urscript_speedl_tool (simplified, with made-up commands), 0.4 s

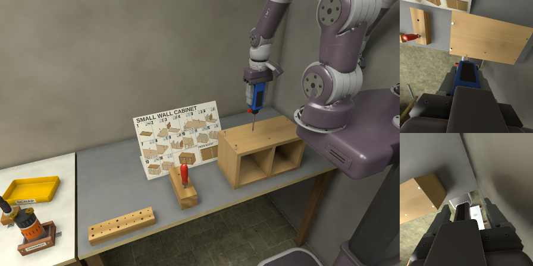R 629 481 1038, 0 100 -1, 99 0 17, 80. L 205 435 841, 3 100 -2, 93 -2 36, 46. Base. Camera 1659, -1 57 82, 100 2 0

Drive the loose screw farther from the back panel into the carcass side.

right: speedl(in_tool([-0.001, 0.000, 0.000, 0.00, 0.00, 0.00]), a=5)
right: rq_move(37)
left: speedl(in_tool([-0.010, -0.151, -0.003, 0.00, 0.00, 0.00]), a=5)
left: rq_move(156)
set_base([0.000, 0.000, 0.000])
